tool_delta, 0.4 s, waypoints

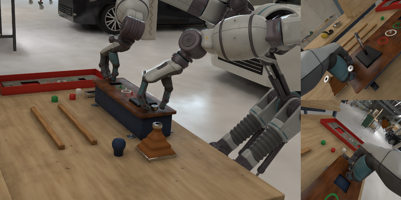R -146 483 1787, 0 100 1, -64 0 77, 32, tips 21 32 153, 30 84 154, 6 84 155. L 44 484 1434, 0 100 1, 98 0 20, 32, tips 22 -31 153, 30 -84 154, 6 -84 154. Base. Camera 606, 2 31 95, 100 -6 0

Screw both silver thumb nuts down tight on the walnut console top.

R499499500500501427501t500500500i500502500m500500500 L500498499501499426501t500500500i500500500m500500500 B500500500
